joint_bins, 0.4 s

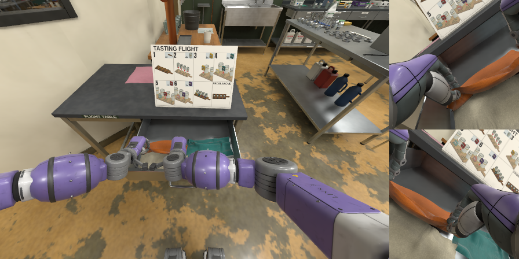R joints 68 8 -91 86 -12 -79 94, 497 79 773, 32 -1 -95, 95 -2 32, 0, tips 15 34 124, 21 46 124, 4 45 124, -13 47 122. L joints 69 59 -91 106 -17 -47 101, 501 239 773, 32 -1 -95, -95 1 -32, 0, tips 17 -41 123, 21 -57 124, 3 -47 125, -13 -48 122. Torso joints 450. Base. Head 0 50. Camera 155 0 1330, 64 0 -77, 0 -100 0

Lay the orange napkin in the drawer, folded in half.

126 128 136 128 152 129 116 0 128 128 128 128 128 128 128 128 128 128 128 128 138 128 120 128 164 132 108 0 128 128 128 128 128 128 128 128 128 128 128 128 128 128 128 128 128 128
